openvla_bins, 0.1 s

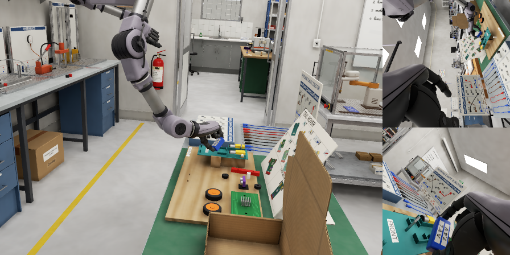R 105 59 1341, 52 70 49, 65 -70 31, 35, tips 14 12 124, 23 79 126, 5 45 63, -12 43 55, -28 40 51. L -183 -470 1919, 83 48 29, -32 -2 95, 23, tips 15 -20 124, 23 -73 126, 5 -43 74, -11 -40 66, -27 -37 59. Base. Camera 597, 6 -95 -31

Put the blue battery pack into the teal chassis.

130 126 131 124 114 126 53 128 128 128 128 128 128 128 128 128 128 128 128 128 128 128 128 128 128 128 128 128 59 128 128 128 128 128 128 128 128 128 128 128 128 128 128 128 128 128 128
